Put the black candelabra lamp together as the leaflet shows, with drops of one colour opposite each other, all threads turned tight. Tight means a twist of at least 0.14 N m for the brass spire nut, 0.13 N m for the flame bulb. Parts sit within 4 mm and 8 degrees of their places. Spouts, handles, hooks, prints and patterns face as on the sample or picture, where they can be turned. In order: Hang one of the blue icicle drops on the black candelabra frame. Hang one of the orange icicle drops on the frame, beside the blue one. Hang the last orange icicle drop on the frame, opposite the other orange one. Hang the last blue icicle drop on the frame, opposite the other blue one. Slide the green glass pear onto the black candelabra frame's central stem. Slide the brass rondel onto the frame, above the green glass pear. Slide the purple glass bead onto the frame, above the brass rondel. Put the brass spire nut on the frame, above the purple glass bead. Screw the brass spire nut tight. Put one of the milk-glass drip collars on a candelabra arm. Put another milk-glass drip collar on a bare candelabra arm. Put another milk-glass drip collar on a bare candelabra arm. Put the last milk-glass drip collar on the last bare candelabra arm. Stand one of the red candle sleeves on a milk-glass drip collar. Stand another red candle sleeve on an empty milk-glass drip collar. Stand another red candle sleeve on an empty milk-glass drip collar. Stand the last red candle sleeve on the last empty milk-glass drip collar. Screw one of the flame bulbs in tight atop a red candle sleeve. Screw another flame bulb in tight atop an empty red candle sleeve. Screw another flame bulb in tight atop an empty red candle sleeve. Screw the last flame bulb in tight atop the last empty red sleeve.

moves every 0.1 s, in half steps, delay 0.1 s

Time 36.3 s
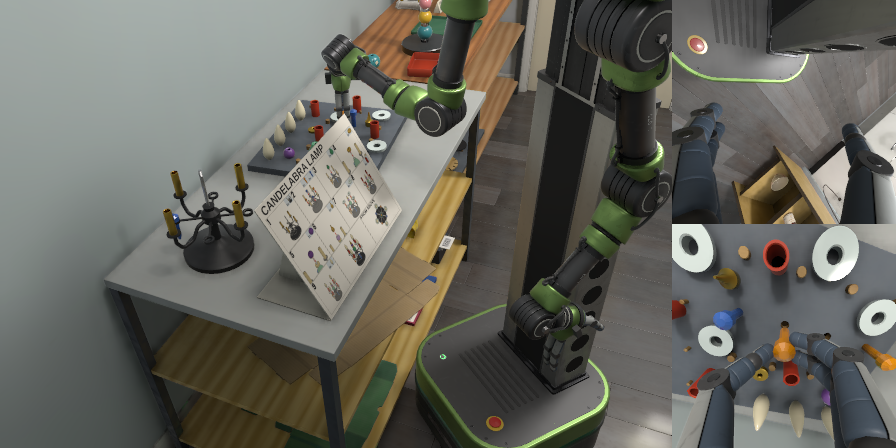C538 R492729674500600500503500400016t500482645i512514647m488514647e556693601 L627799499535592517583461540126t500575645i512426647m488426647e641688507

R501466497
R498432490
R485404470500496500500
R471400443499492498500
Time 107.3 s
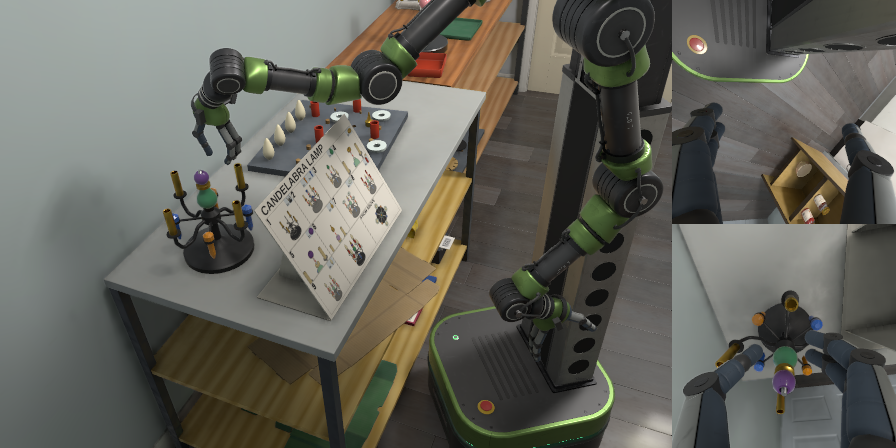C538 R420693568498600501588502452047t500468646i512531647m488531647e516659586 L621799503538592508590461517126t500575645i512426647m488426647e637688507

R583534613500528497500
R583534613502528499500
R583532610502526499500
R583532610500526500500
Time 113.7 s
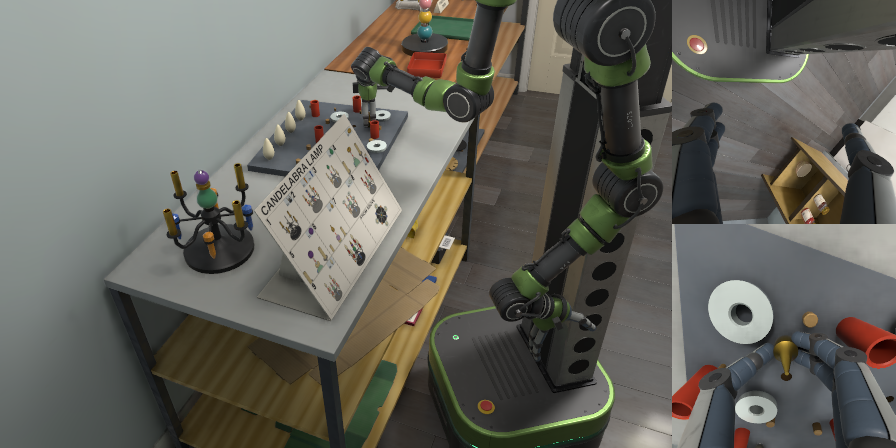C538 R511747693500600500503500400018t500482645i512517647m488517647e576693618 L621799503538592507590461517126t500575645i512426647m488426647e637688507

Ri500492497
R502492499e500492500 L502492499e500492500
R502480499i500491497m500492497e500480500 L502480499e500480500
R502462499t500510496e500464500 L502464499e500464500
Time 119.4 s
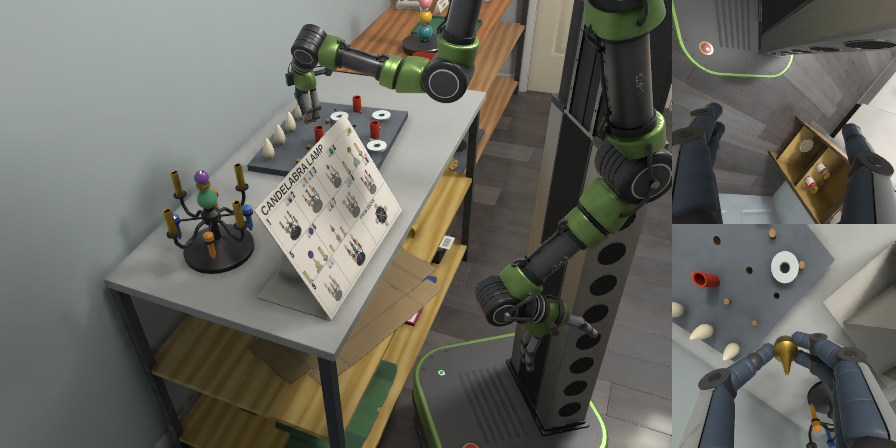C538 R467703624501600500548500413017t500482645i512517647m488517646e556657580 L604764469539592507590461517126t500575645i512426647m488426647e621653472

R414472394498456501500
R413470393498458501500
R414470394500458500500
R416470393500458500500
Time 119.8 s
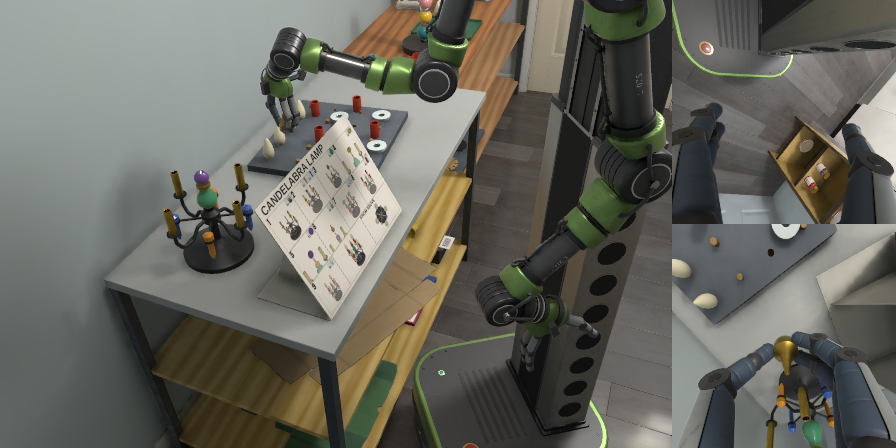C538 R453698607501600500569500427017t500482645i512517647m488517646e548656579 L604764469539592507590461517126t500575645i512426647m488426647e621653473

R416470393498458501500
R416468393498458501500
R416468393497458500500
R414468394500458500500
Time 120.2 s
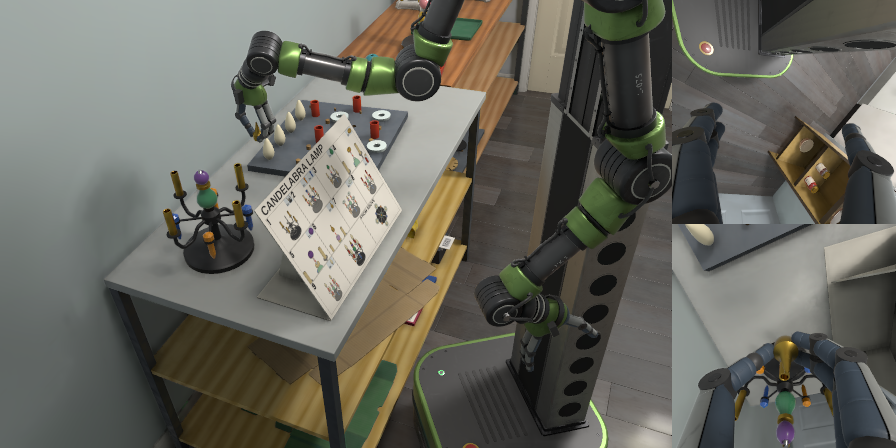C538 R438694589501600500584499446017t500482645i512517647m488517646e537653576 L604764469539592507590461517126t500575645i512426647m488426647e621653473

R414470394498458501500
R416470393498456501500
R416470393498456501500
R418472396500458500500
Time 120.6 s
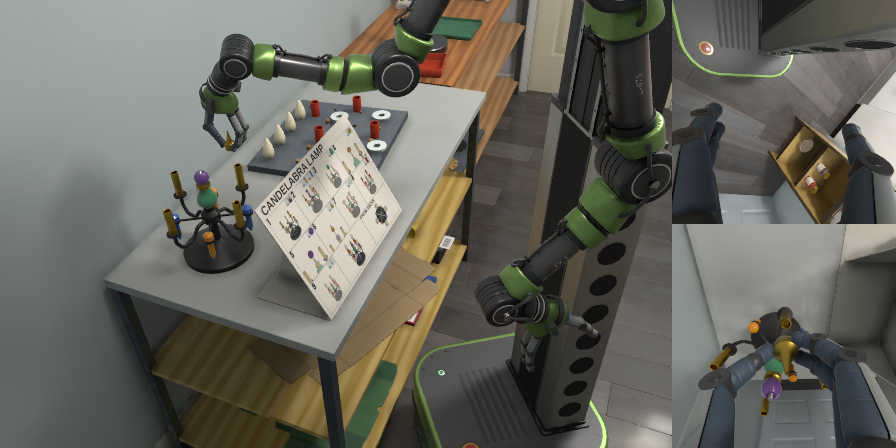C538 R423689571502600501595499468017t500482645i512517647m488517646e524647572 L604764469539592507590461517126t500575645i512426647m488426647e621653473

R431484412498466501500
R448500434498474501500
R470506462498484501500
R488504481
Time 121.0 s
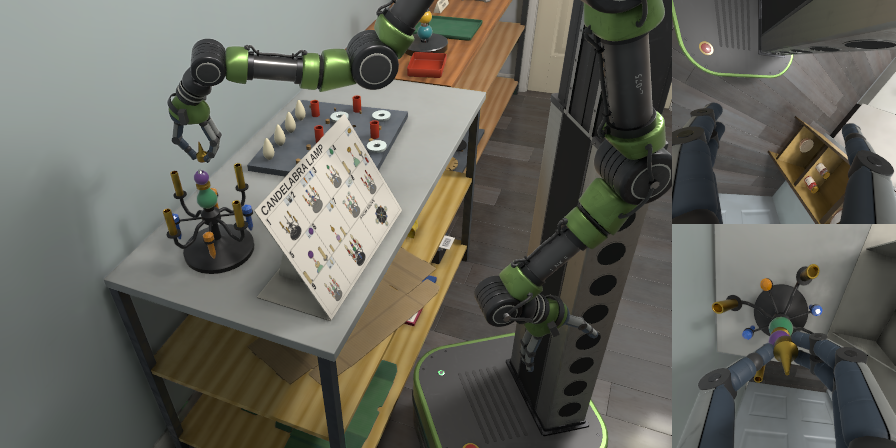C538 R411686556502600501599498489017t500482645i512517647m488517646e513639566 L604764469539592507590461517126t500575645i512426647m488426647e621653473

hold
hold
hold
hold
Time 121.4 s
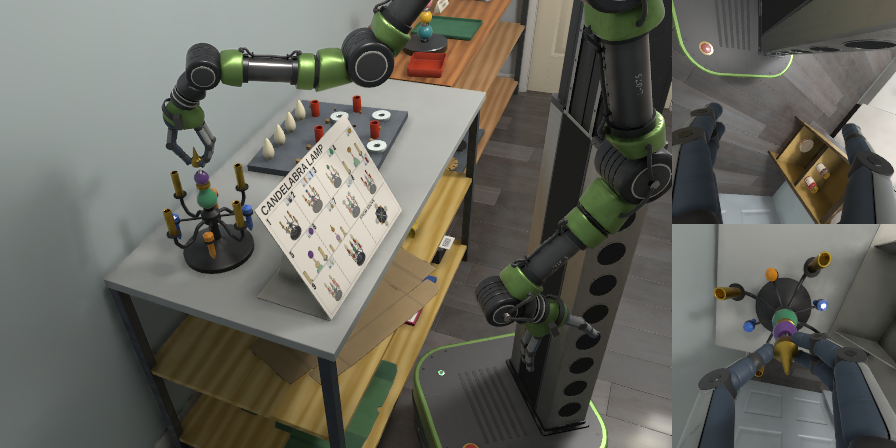C538 R409687554501600500600499492017t500482645i512517647m488517646e511638566 L604764469539592507590461517126t500575645i512426647m488426647e621653473

hold
R501498502
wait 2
R504506502
R504514502
R504520502
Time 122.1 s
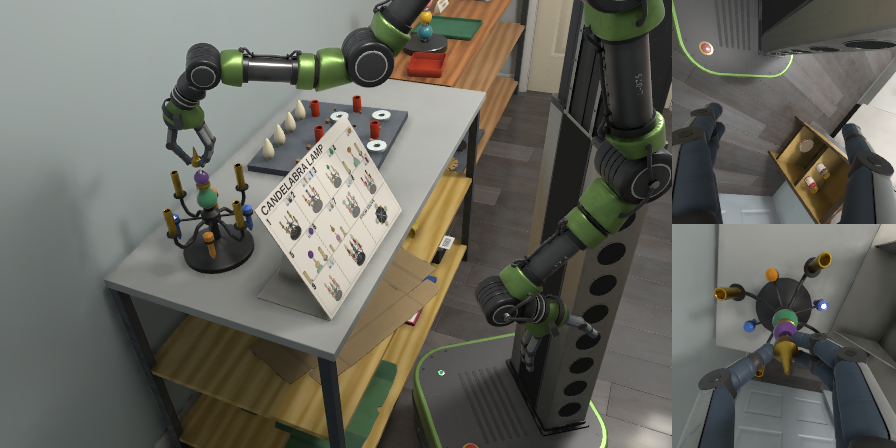C538 R409687554501600500600499492017t500482645i512517647m488517646e511638566 L604764469539592507590461517126t500575645i512426647m488426647e621653473

R504520502
hold
R503506500
hold
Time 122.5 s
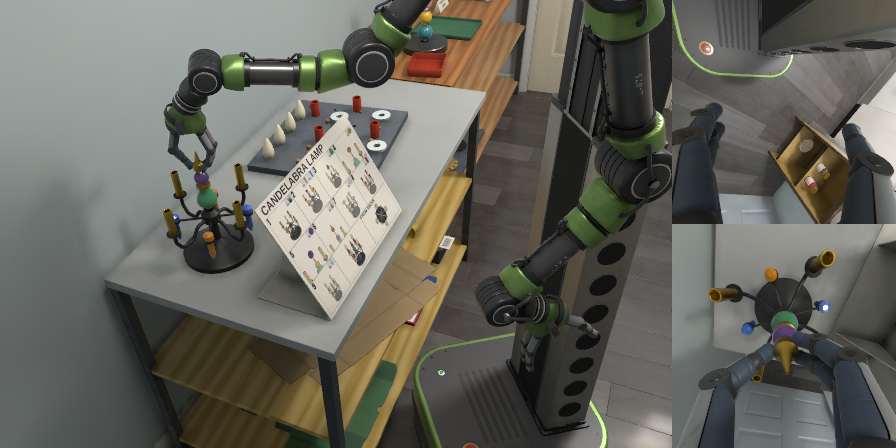C538 R409690554501600500600499492017t500482645i512517647m488517646e512638566 L604764469539592507590461517126t500575645i512426647m488426647e621653473

hold
R501498502500520500500t500514495i500488496m500488496
R502498503500542500500t500515493i500487495m500487495
R504498502500574497500
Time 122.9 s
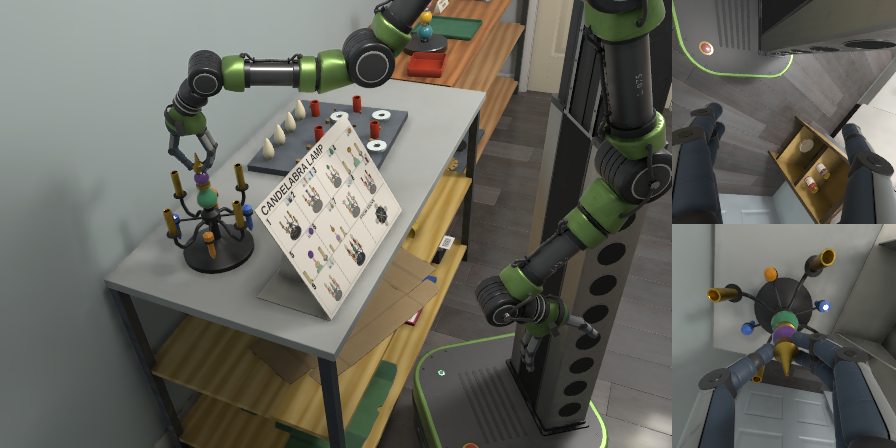C538 R409691554501600500600499492017t500482645i512516646m488517646e511638566 L604764469539592507590461517126t500575645i512426647m488426647e621653473

R504498502500602500500t500516493
R504498502500620500500t500516494
R504498502501628502500
R504498502503630500500
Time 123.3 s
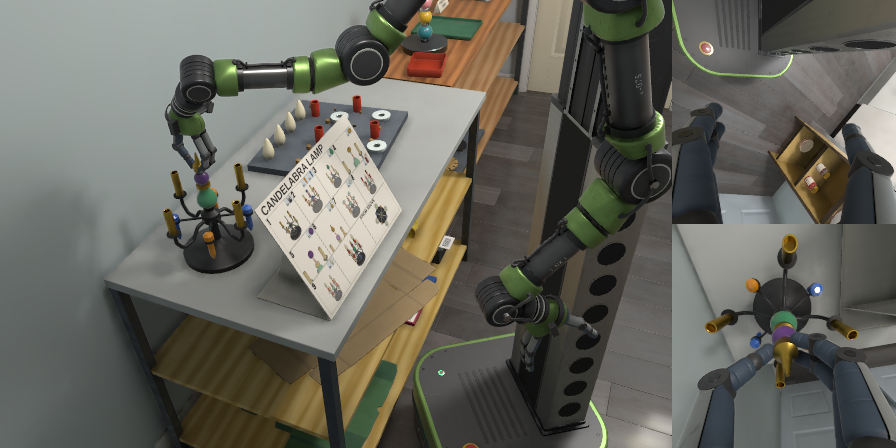C538 R409691554503600499582497443017t500483645i512515646m488517646e508634562 L604764469539592507590461517126t500575645i512426647m488426647e621653473

R504498502503628500500
R504498502503608500500
R504498502503582500500
R504496502501550502500
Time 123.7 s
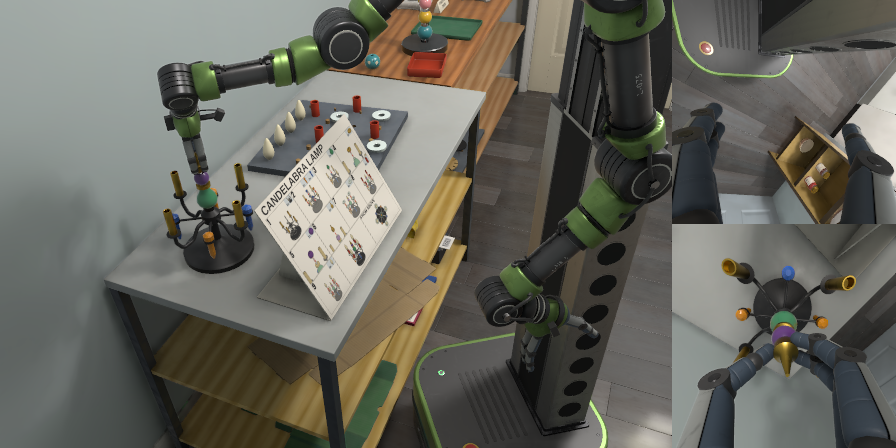C538 R410691554502600498524498403017t500483645i512516646m488517646e497621558 L604764469539592507590461517126t500575645i512426647m488426647e621653473

hold
hold
R501498502500502500500
hold
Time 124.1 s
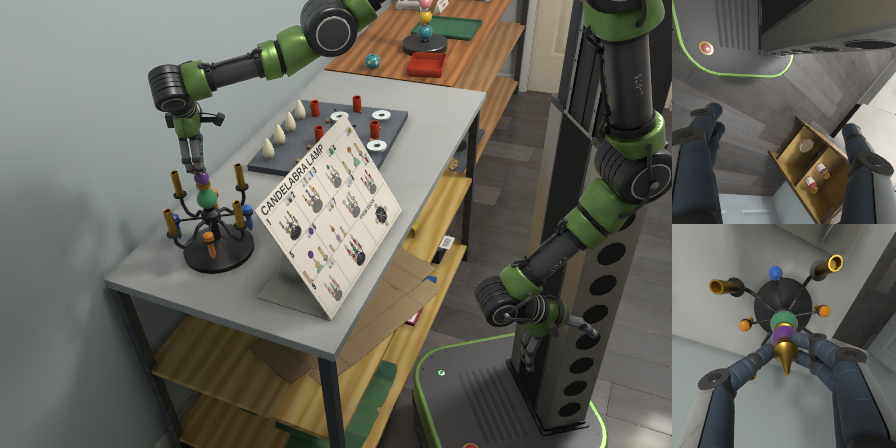C538 R410691554501600498503498400017t500483645i512516646m488517646e492615557 L604764469539592507590461517126t500575645i512426647m488426647e621653473

hold
hold
hold
R503498500500498500500t500508497i500493498m500493498
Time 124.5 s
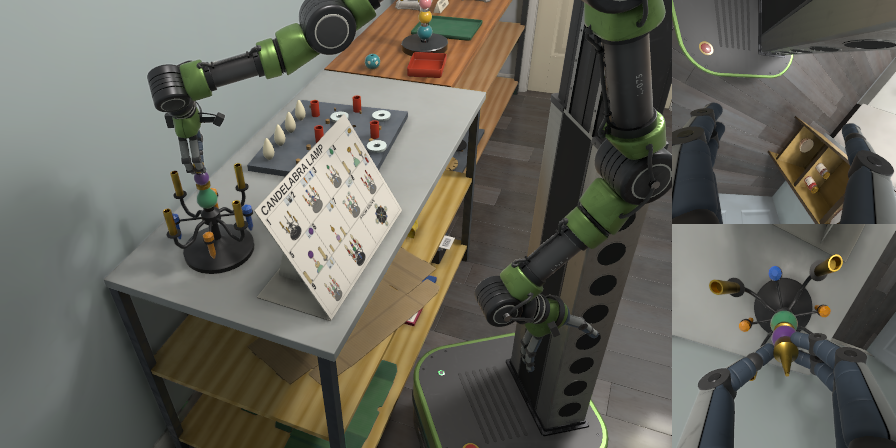C538 R410691554501600498503498400017t500483645i512516646m488517646e492614557 L604764469539592507590461517126t500575645i512426647m488426647e621653473

R501498502500494500500t500499500i500499500m500499500
R501498502497478500500t500499500i500501500m500501500
R502498503492456499500t500498500i500503500m500503500
R500500503486424496500t500497500i500504500m500504500
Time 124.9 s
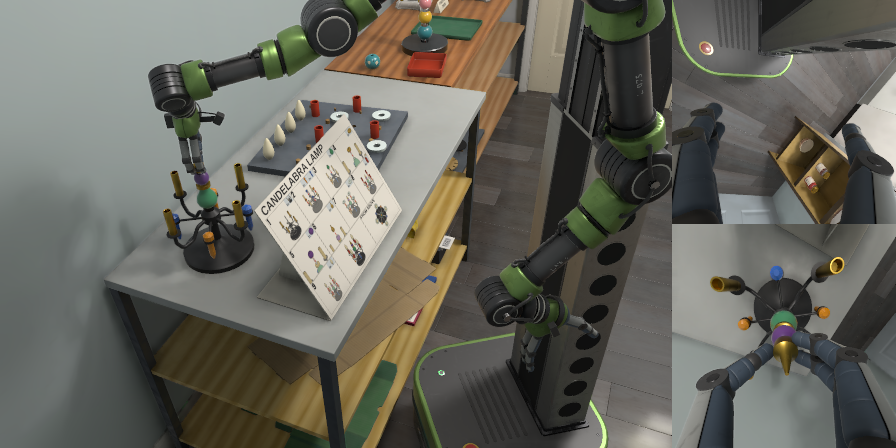C538 R410691554501600498510497400020t500481645i512517647m488518646e492615557 L604764469539592507590461517126t500575645i512426647m488426647e621653473

R500500503482398494500t500497500m500504500
R498500504481382492500t500497500i500503500
R498500501483376491500i500503500m500502500
R497498502486372488500t500498500
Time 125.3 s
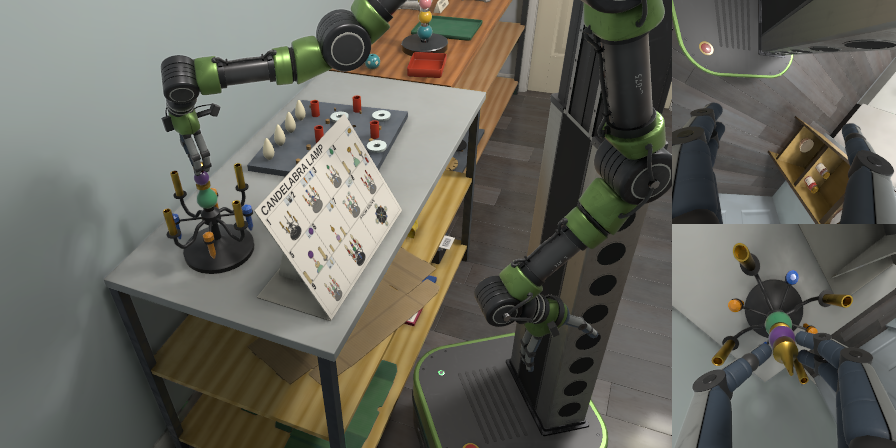C538 R409692554510599490561486422027t500477645i512521647m488522646e499625561 L604764469539592507590461517126t500575645i512426647m488426647e621653473

R497498500489376486500i500502500m500501500
R494498499492394486500
R496498498494420489500
R499500498498452494500
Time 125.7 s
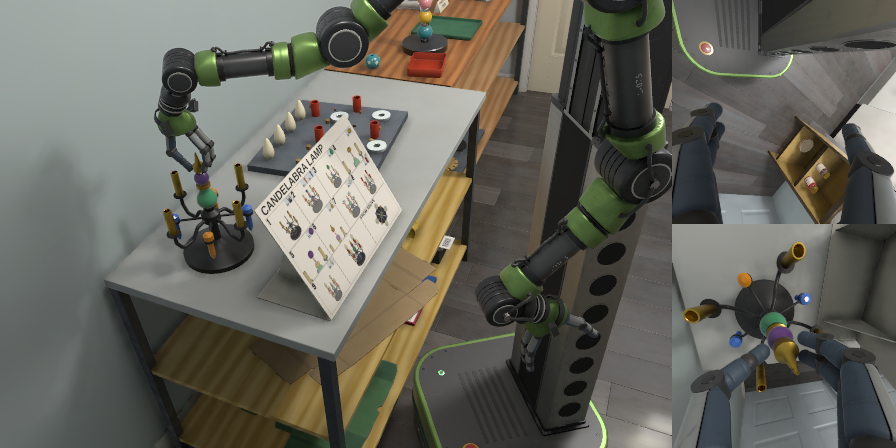C538 R409692554524597495594476477030t500476645i512523647m488523647e498625565 L604764469539592507590461517126t500575645i512426647m488426647e621653473

R503498500499476498500
hold
hold
hold
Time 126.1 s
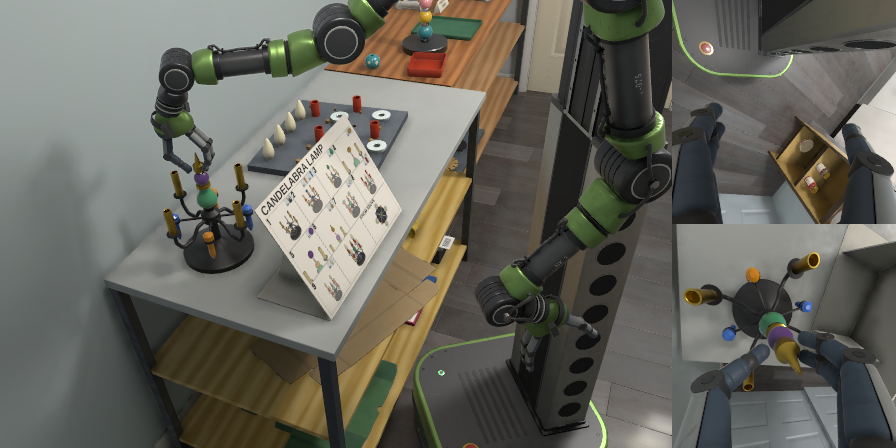C538 R409692554526597498596474492031t500476645i512523647m488523647e497623565 L604764469539592507590461517126t500575645i512426647m488426647e621653473

hold
R502500499t500504500i500495500m500495500
R502500499500504500500
R503500500500522500500i500495500m500495500
R504498502500546500500t500504501i500495500m500499500
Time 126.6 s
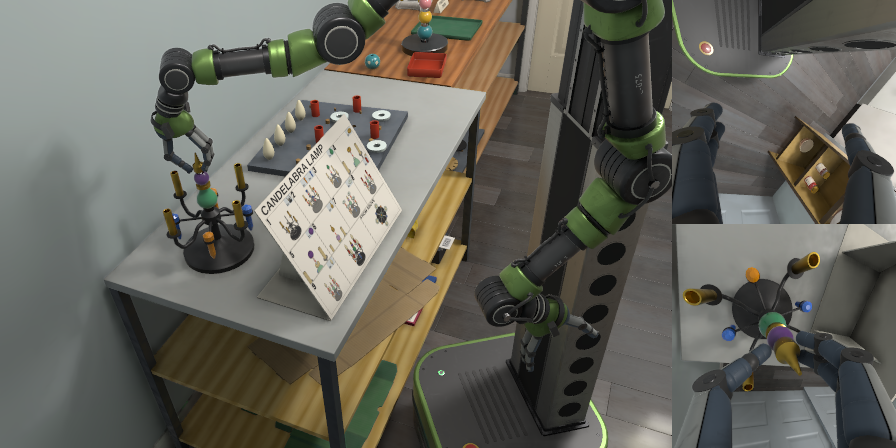C538 R409692554526597498596474492027t500477645i512521647m488521647e497623565 L604764469539592507590461517126t500575645i512426647m488426647e621653473

R505498503502582499500i500499500m500501500
R505498503502614499500t500499500i500499500m500499500
R507500505500634500500t500506497i500495498m500494498
R507500505500642500500t500513494i500490496m500489496
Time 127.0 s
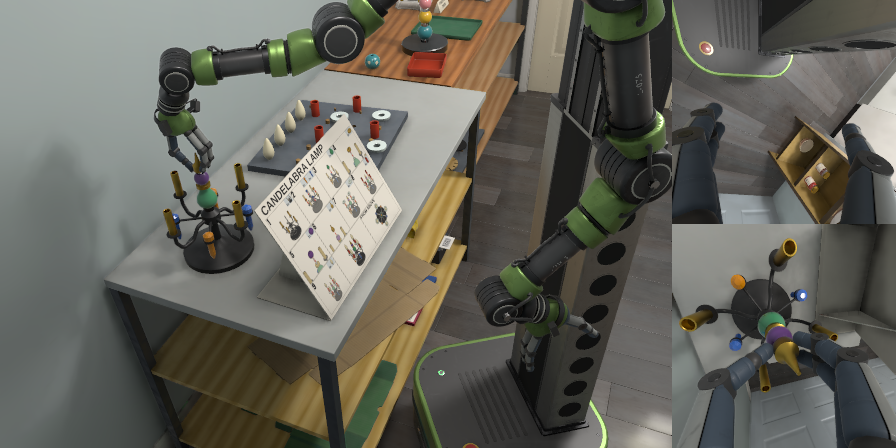C538 R409692554524596488586473456022t500480646i512518647m488520647e496623565 L604764469539592507590461517126t500575645i512426647m488426647e621653473

R508498504501646502500t500517493i500487495m500487495
R508498504503642500500m500488496
R507496502503616500500
R506496501502586499500
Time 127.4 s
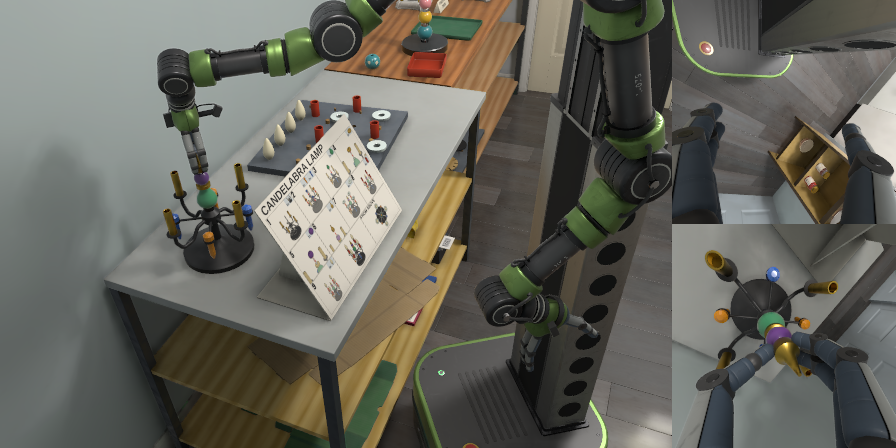C538 R410692554510596475535473410018t500482644i512517646m488517646e495621564 L604764469539592507590461517126t500575645i512426647m488426647e621653473

R506496501502562499500t500512496i500490497m500490497
R503496500500552500500t500510497i500492498m500492498
R503496500500550500500
R506496501500554500500i500492497
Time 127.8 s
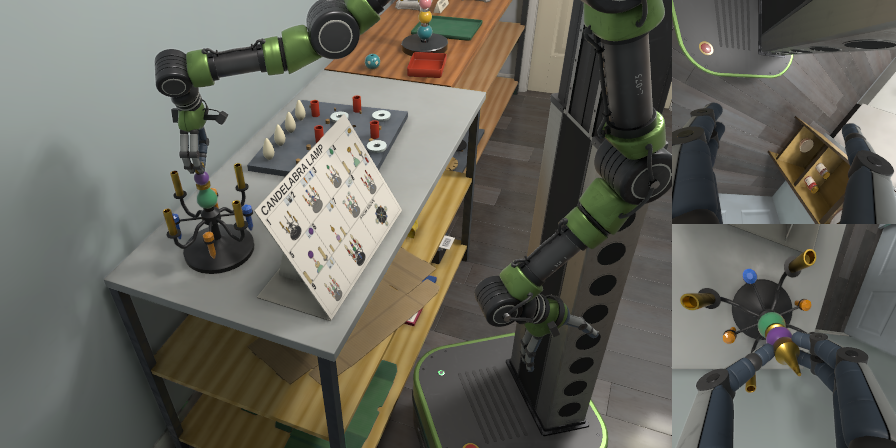C538 R410692554497597475487474404018t500482644i512517646m488517646e494620564 L604764469539592507590461517126t500575645i512426647m488426647e621653473

R506498498500580500500t500512496i500490497m500491497
R506498498500610500500t500513495i500489496m500489496
R506498495500632500500t500510496i500492497m500492497
R506498495500642500500t500512496i500491497m500491497
